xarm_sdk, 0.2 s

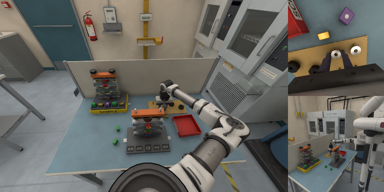R 773 -82 25, 2 0 -100, -16 99 0, 33. Base. Camera 252 8 645, 72 7 -69, 9 -100 0
arm.set_servo_cartesian([773.4, -81.5, 24.6, 179.9, 1.1, -170.5])
arm.set_gripper_position(252)
base.move(0.0, 0.0, 0.0)

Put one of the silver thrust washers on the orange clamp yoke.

arm.set_servo_cartesian([773.4, -81.5, 24.7, 179.9, 1.1, -170.7])
arm.set_gripper_position(113)
base.move(0.0, -0.1, 0.0)
